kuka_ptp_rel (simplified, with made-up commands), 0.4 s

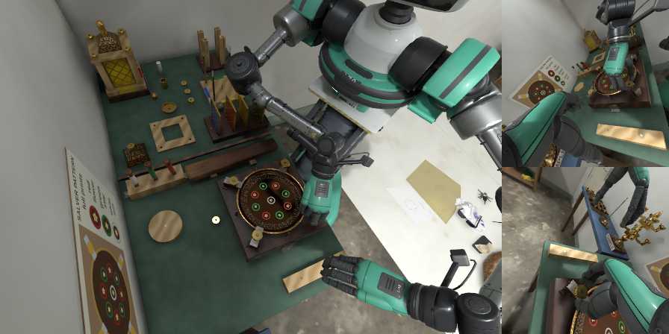R joints 73 9 -86 102 38 -73 57, 401 167 107, -1 -1 -100, 79 62 -1, 26, tips 15 26 124, 24 66 126, 7 67 125, -10 40 66, -22 39 59. L joints 69 68 -58 80 123 -77 -70, 514 321 208, 5 -17 -98, -24 95 -18, 92, tips 15 7 124, 21 -100 126, 4 -101 125, -12 -101 122, -27 -100 105. Torso joints 263. Base. Camera 755 188 805, -40 -31 -86, -71 70 8

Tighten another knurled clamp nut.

R: PTP_REL {A1 -0.39, A2 -0.03, A3 -0.30, A4 -0.31, A5 -0.44, A6 0.40, A7 0.04}
R: GRIP(7.5)
R: SET_thumb({thumb_x 2.1, thumb_y 18.2, thumb_z -6.9})
R: SET_index({index_x -1.3, index_y -6.1, index_z -3.1})
R: SET_middle({middle_x -0.9, middle_y -5.9, middle_z -3.9})
R: SET_ring({ring_x 0.1, ring_y -0.2, ring_z -2.5})
R: SET_little({little_x 0.8, little_y 0.3, little_z -3.1})
L: PTP_REL {A1 0.03, A2 -0.08, A3 -0.01, A4 -0.12, A5 -0.03, A6 -0.04, A7 -0.02}
L: GRIP(91.9)
